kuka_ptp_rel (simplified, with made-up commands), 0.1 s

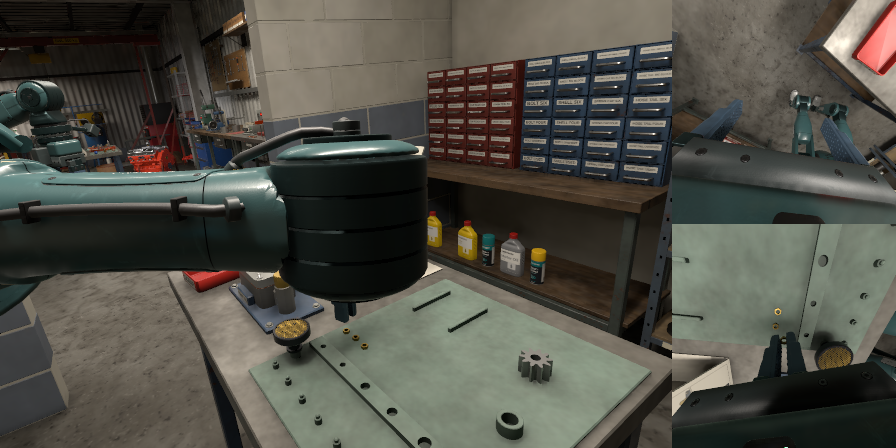R joints 87 68 -95 110 -93 82 -45, 420 -319 60, 0 2 -100, -100 5 0, 9. L joints 98 77 -77 125 104 -106 50, 337 319 214, 0 0 -100, 0 -100 0, 110. Torso joints 406. Base. Camera 11 -631 376, 75 57 -33, 58 -81 -10

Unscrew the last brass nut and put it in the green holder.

R: PTP_REL {A1 -1.22, A2 1.33, A3 -0.48, A4 -1.05, A5 -0.57, A6 -1.48, A7 2.66}
R: GRIP(0.0)
L: PTP_REL {A1 -0.16, A2 0.11, A3 -0.10, A4 0.15, A5 -0.17, A6 0.21, A7 -0.02}
SET_torso({t1 1.5})
